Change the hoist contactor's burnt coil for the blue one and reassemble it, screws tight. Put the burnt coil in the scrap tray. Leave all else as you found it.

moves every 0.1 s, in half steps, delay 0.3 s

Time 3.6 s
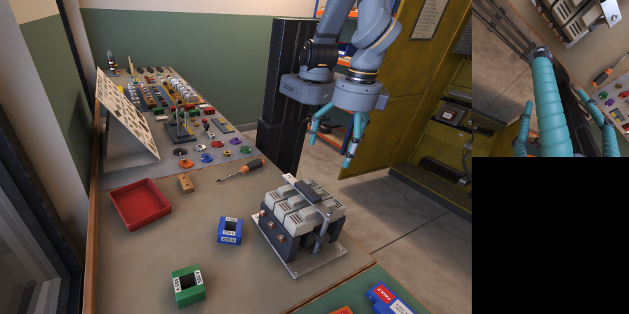C533 R574581389500600500410500457128e572466430

hold
R500494500
R500480500e500482500
R500464500e500464500
R500458500e500456500
R500462500e500460497
R500472500e501468496
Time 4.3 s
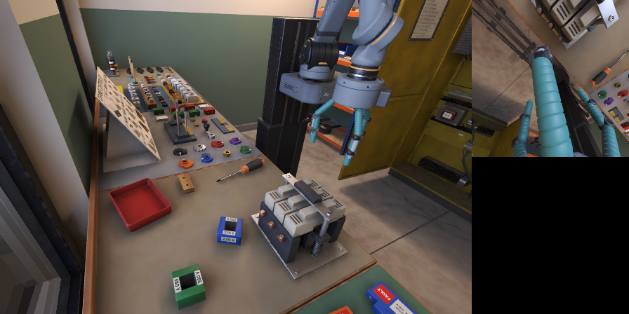C533 R574578389500600500410500457128e572464431

hold
hold
hold
hold
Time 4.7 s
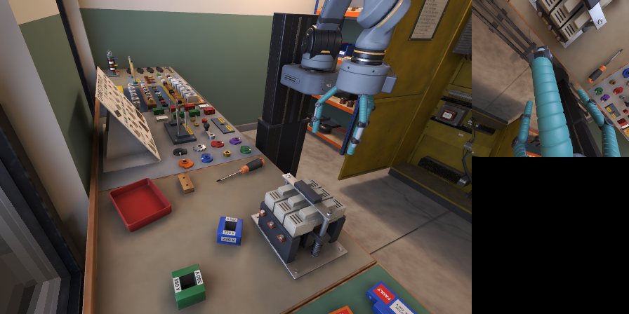C533 R574571389500600500410500457128e573456430

hold
B502500498
B508500492
B515500485
B523500478
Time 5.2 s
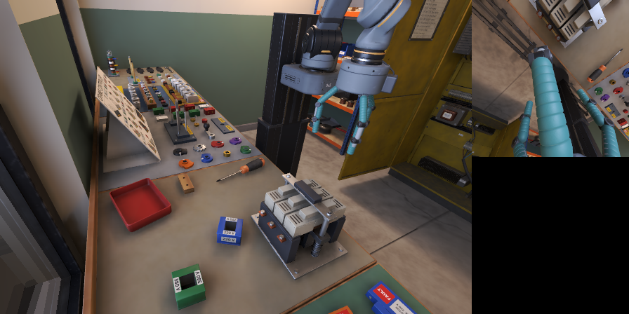C533 R574571389500600500410500457128e573456430

B530500471
B537501465
B543503459
B550505453
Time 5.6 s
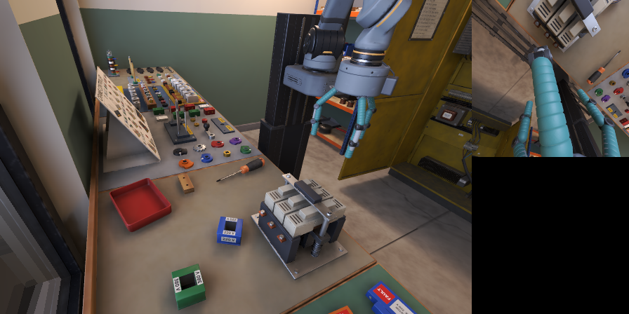C533 R571571383500600500408500461128e572456425

B555506448
B560509445
B563513441
B566516438
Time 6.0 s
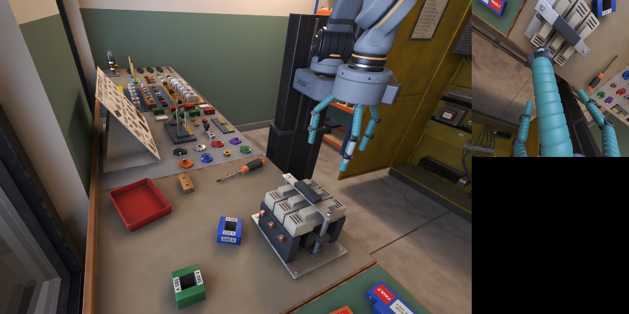C533 R564571368500600500404500474128e570456411

B568519436
B568523435
B567527435
B565530436
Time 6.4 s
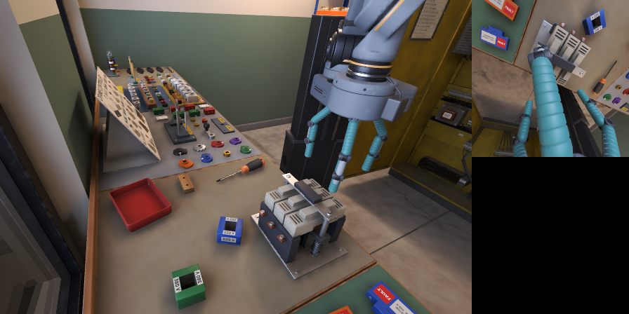C533 R555571349501600500400501491128e568456391

B562532437
B558533439
B554534441
B549535445
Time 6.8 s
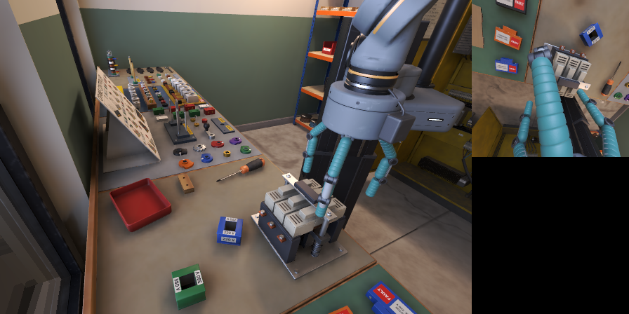C533 R548571332501600500401501510128e568456371

B543534450
B537531454
B531527460
B525524466
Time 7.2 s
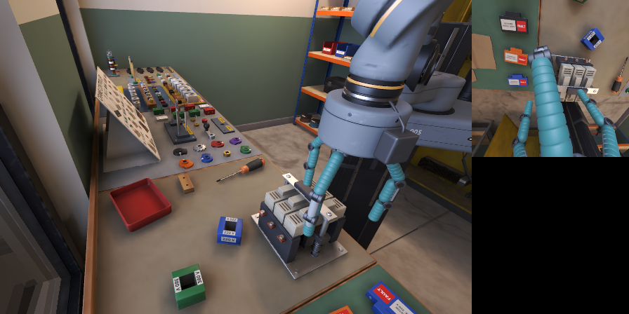C533 R543571321501600500404501527128e569456355

B519521472
B514516479
B510510486
B505505493
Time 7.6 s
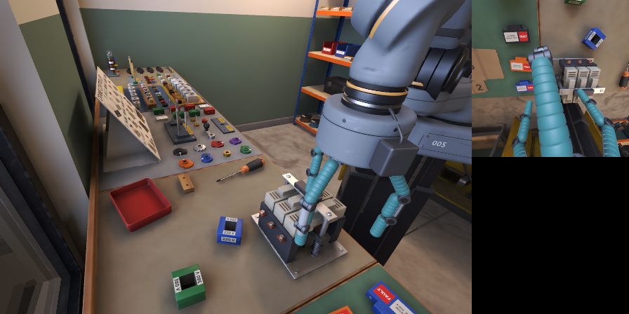C533 R541571316501600500408501538128e570456346

hold
hold
hold
hold
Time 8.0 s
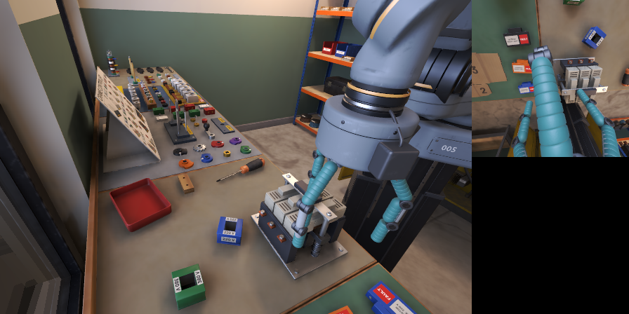C533 R540571315501600500409500541128e571456343

R500500520500516500489
R500500548500534500479
R499500578500556500500
R499500599500570500472
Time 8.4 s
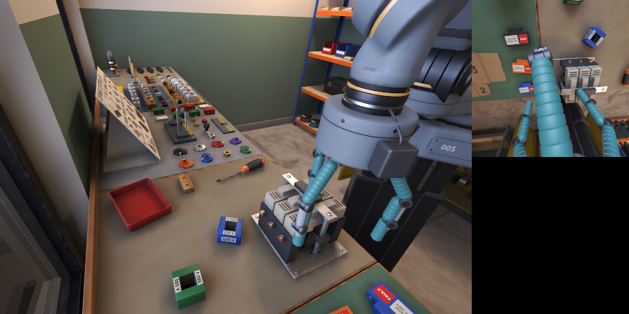C533 R540571315500600500409500542128e571456343

R500500606500576500500
R500498608500578500477
R502498608502578500500
R502500606502578500484
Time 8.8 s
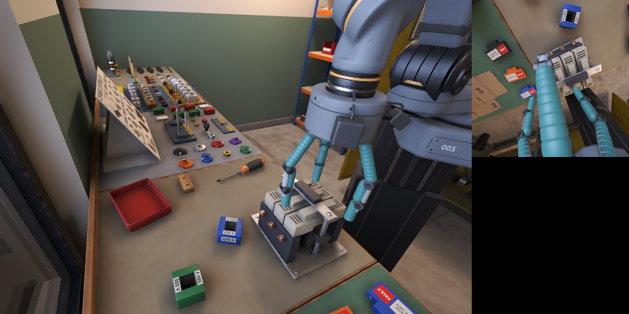C533 R540571333500600500436500577104e573453352

R500502606502578500500
R499502599500572500500
R500502562500546502500
Re503500492
